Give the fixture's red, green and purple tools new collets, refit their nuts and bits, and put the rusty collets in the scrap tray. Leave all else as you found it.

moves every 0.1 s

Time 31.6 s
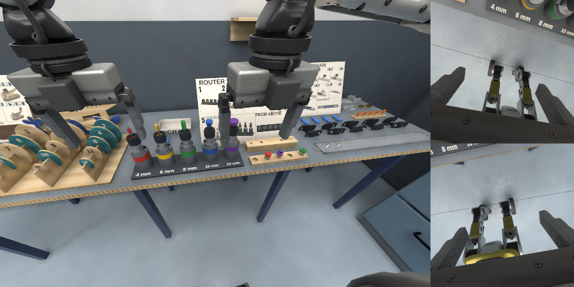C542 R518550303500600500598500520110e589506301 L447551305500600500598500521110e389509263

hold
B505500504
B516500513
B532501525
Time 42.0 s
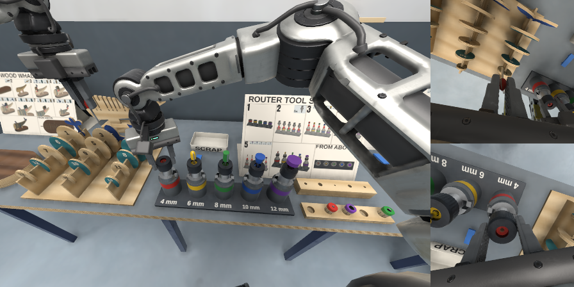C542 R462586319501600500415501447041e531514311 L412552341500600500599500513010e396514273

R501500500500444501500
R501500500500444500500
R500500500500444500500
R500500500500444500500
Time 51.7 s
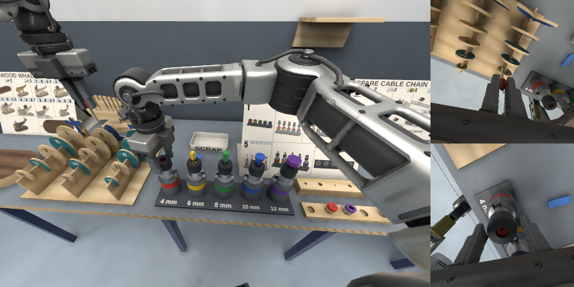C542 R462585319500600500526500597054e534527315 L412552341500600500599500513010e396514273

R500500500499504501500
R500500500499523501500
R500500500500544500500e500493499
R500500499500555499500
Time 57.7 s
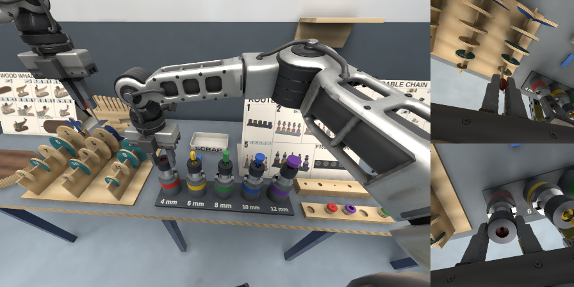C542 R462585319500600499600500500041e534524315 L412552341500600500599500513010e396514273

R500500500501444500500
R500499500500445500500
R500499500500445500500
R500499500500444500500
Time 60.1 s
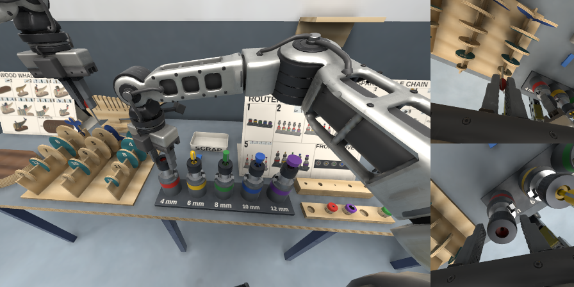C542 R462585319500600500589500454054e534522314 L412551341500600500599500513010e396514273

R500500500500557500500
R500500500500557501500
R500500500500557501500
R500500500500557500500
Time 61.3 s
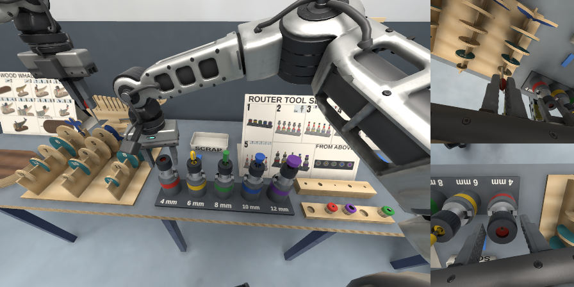C542 R462585319500600500400500495054e531512311 L412552341500600500599500513010e396514273

R500500500500556500500
R500500500500556500500
R500500500500557500500e495486492
R500500500500556500500
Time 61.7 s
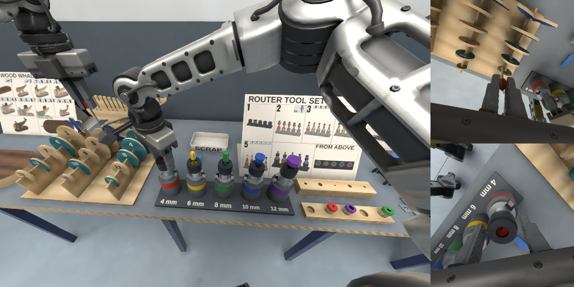C542 R462585319500600500429500571054e529507308 L412552341500600500599500513010e396514273

R500499500500550500500
R500500500500542501500
R500500500500525501500
hold
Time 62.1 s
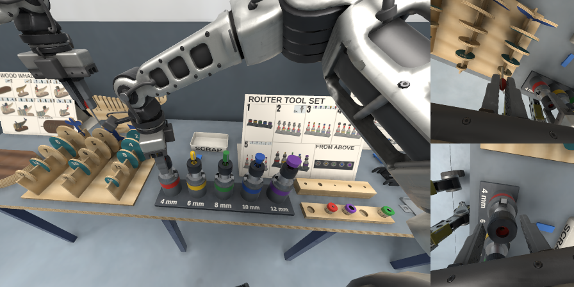C542 R462585319500600500472500596054e528503306 L412552341500600500599500513010e395514273

hold
R500500500500500500460
R500500500500500500460
R500500500499500500460
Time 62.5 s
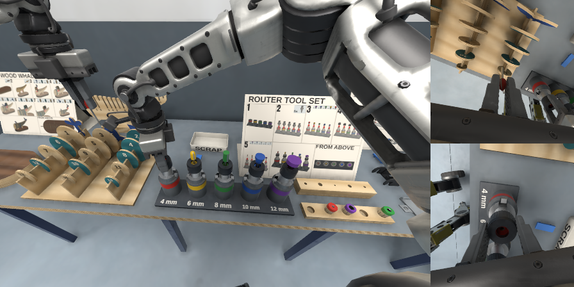C542 R462585319500600500472500596040e528503305 L412552341500600500599500513010e396514273

hold
R500500500500496500500
R500500500500478500500
R500500500500458499500
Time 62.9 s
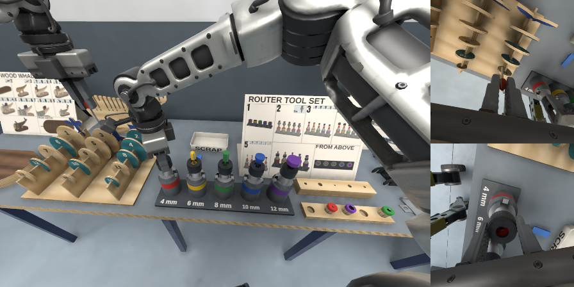C542 R462585319500600500452500588040e528504306 L412552341500600500599500513010e396514273

R500500500500449500500
R500500500500447500500
R500500500500447500500
R500500500500447500500
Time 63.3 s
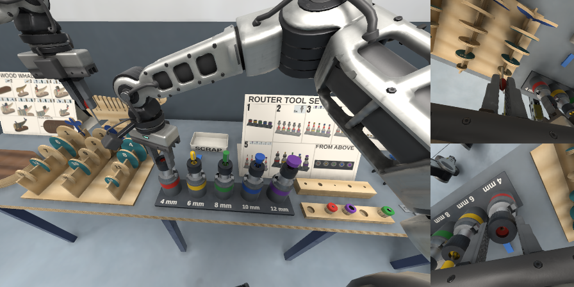C542 R462585319500600500404500529040e530509309 L412552341500600500599500513010e396514273

R500500500500447500500
R500500500501447500500
R500500500501447500500
R500500500500446500500
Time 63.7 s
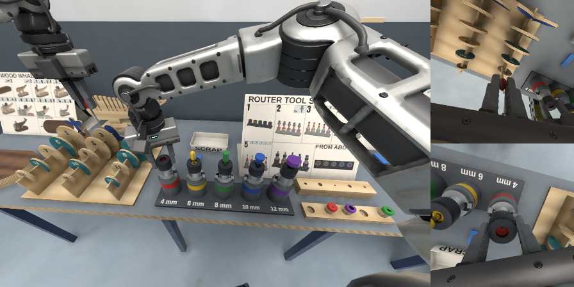C542 R462585319500600500412500453040e532513311 L412552341500600500599500513010e396514273

R500500500500446500500
R500500500500447500500e502506502
R500500500500447500500
R500500500500447500500
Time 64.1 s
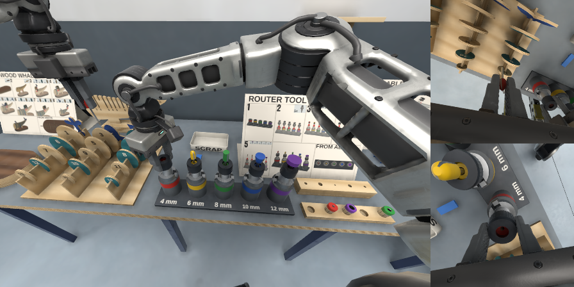C542 R462585319500600500470500404040e532516313 L412551341500600500599500513010e396514273

R500500500500447501500
R500500500500446501500
R500500500500446500500
R500500500500447500500
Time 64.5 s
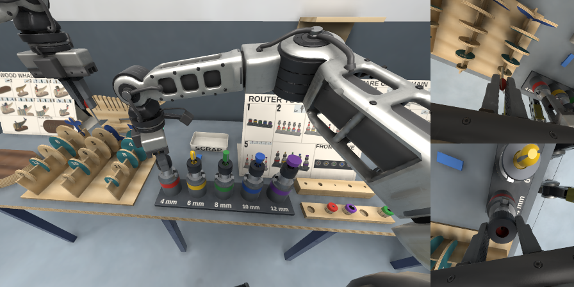C542 R462585319500600500547500412040e533520314 L412551341500600500599500513010e396514273

R500500500500447500500
R500500500500447500500e501503501
R500500500500447501500
R500500500500447500500
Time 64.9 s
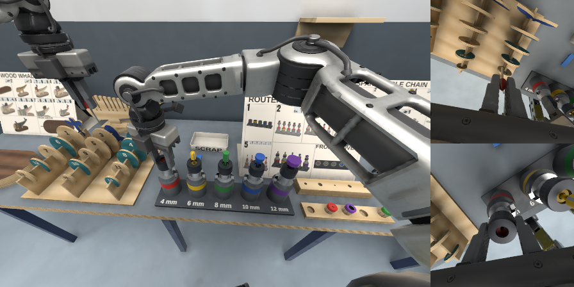C541 R462585319500600500595500470040e534522314 L412552341500600500599500513010e396514273

R500499500500446500500
R500499500500446500500
R500498500500447500500
R500497500500447500500
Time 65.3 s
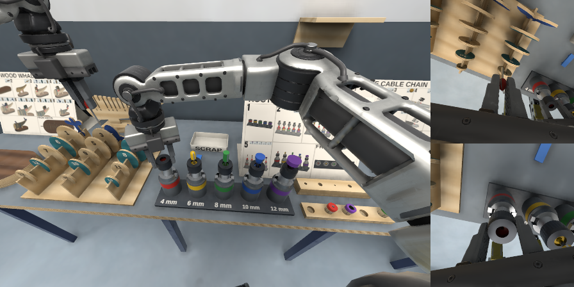C542 R462584319500600500589500546040e534525315 L412552341500600500599500513010e396514273

R500497500500447500500
R500499500500450500500
R500499500500468500500
hold
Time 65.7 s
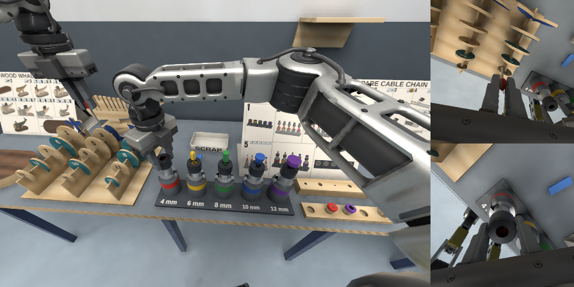C542 R462584319500600500549500587040e534527315 L412552341500600500599500513010e396514273

hold
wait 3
R500499499
hold
hold
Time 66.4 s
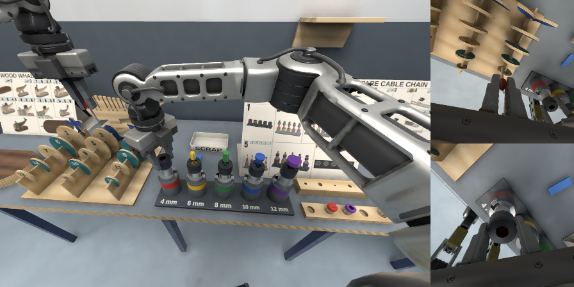C542 R462584319500600500550500587040e534527315 L412552341500600500599500513010e396514273

hold
R500485500
R501472501500502500500
R505471504500508500500
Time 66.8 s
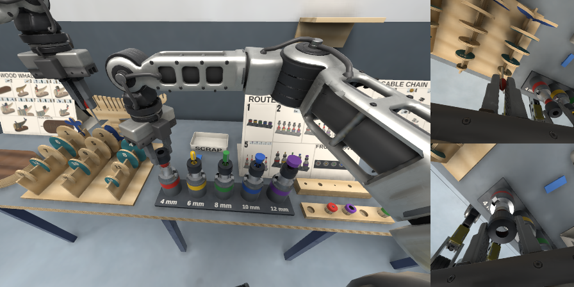C542 R462576319500600500552500586040e534524315 L412552341500600500599500513010e396514273

R510480507500514500500
R512491509500518500500e511490500
R512500510500520500500
R512505510500520500500
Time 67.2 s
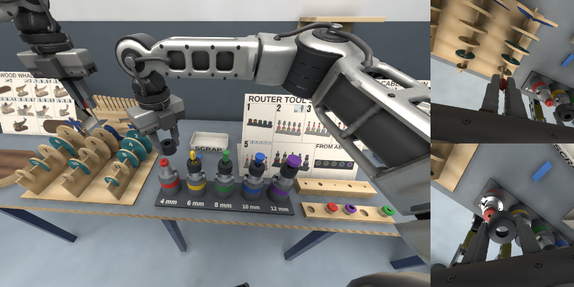C542 R467573323500600500573500569040e538520315 L412551341500600500599500513010e396514273

R512505510500519500500
R512505509500519500500
R512505510500520500500
R513505510500520500500
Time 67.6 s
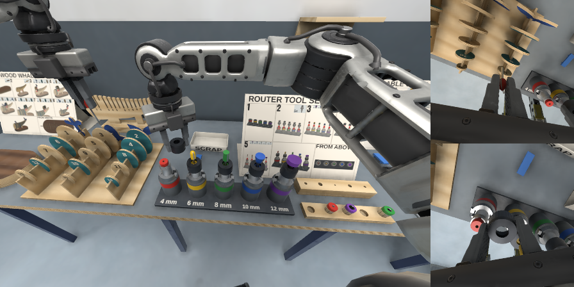C542 R473576327500600500589500545040e543520316 L412551341500600500599500513010e396514273

R513505510500519500500
R512505509500519500500
R512505509500520500500
R512505510500520500500
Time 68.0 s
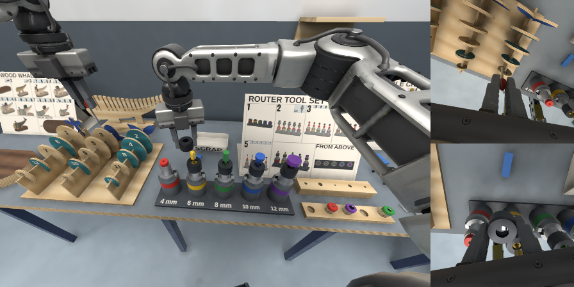C542 R478578331500600500599500517040e548521316 L412551341500600500599500513010e396514273

R512505510500519500500
R512505510500519500500
R513505510500519500500
R512505510500519500500
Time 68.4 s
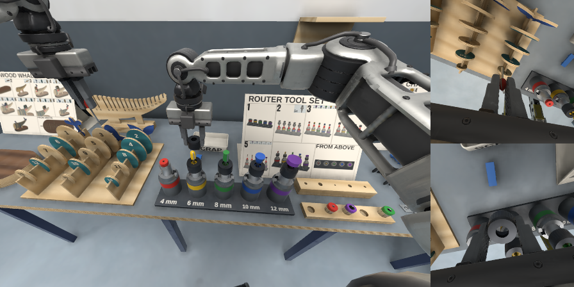C542 R483580336500600500599500489040e552522317 L412551341500600500599500513010e396514273

R512504510500520500500
R512504510500520500500
R513504510500519500500
R513505510500519500500
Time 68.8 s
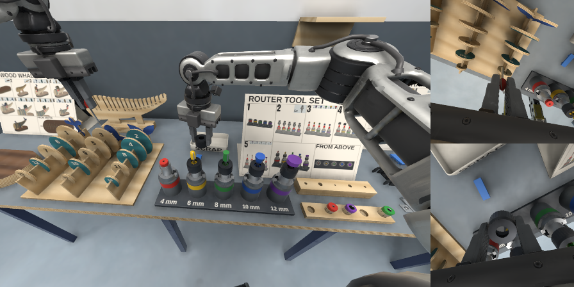C542 R488582340500600500592500461040e556523317 L412551341500600500599500513010e396514273

R512505509500520500500e509498499
R512505509500520500500
R512504510500519500500
R513507510500519500500
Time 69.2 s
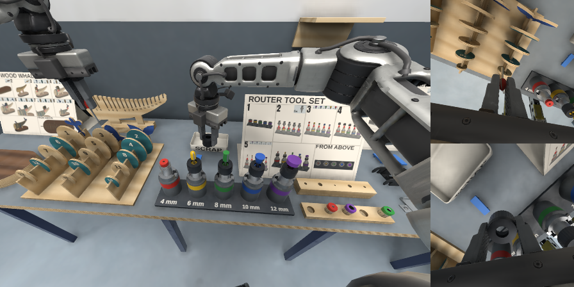C542 R494585344500600500577500436040e560523316 L412552341500600500599500513010e396514273

R512512510500519500500
R511523509500519500500
R511536509500518500500
R509547507500513500500
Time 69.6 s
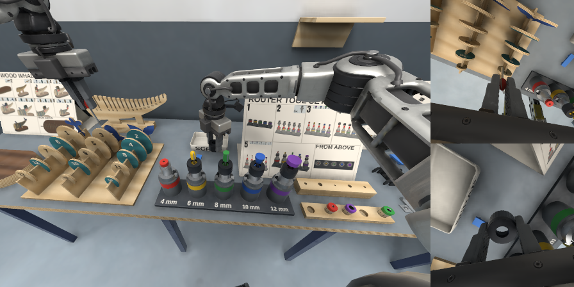C542 R498594348500600500559500419040e562528317 L412552341500600500599500513010e396514273

R505552504501508500500
R502548501501504500500
R500540500
R500527500
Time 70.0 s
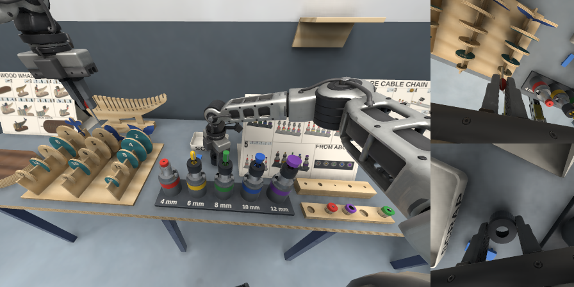C542 R499616348500600500552500415040e561538318 L412552341500600500599500513010e396514273

R500516500
R500507500
hold
hold
R500501500500500500516
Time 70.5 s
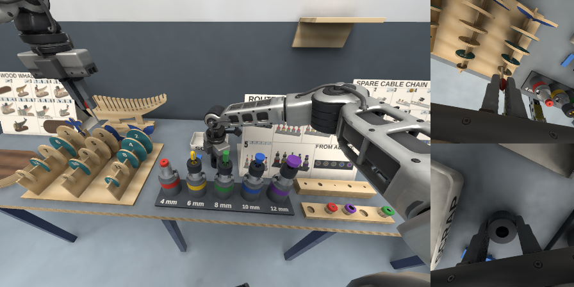C541 R500619349500600500552500415040e560540318 L412552341500600500599500513010e396514273

hold
hold
hold
R500498500
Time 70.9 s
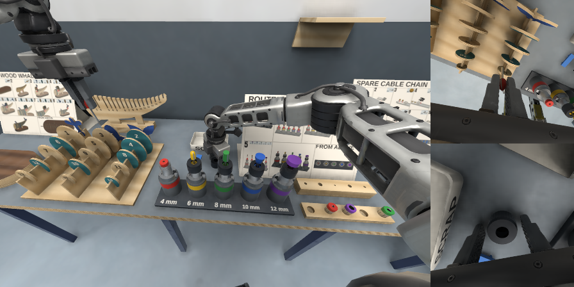C542 R500619349500600500552500415056e560540318 L412552341500600500599500513010e396514273

R500487500
R500473500e504483500 Le500501500
R499460499e505475499
R498452498499500500489
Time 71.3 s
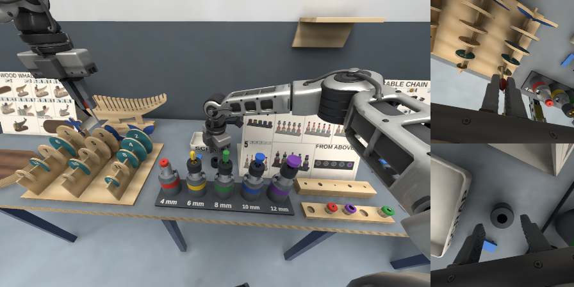C542 R499609348500600501552500415056e562534317 L412552341500600500599500513010e396514273

R494448495
R489449491500500500500
R483453487
R478456483
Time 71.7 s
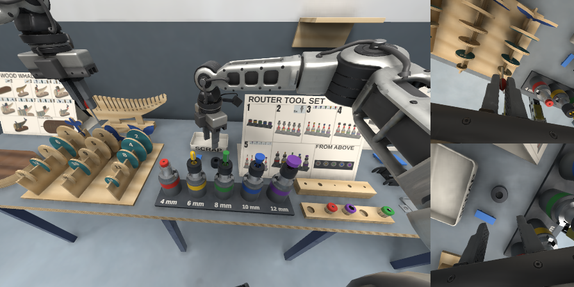C542 R494585344500600500552501415045e561524317 L412552341500600500599500513010e395514273

R473461478
R469466475
R466471473
R464474472
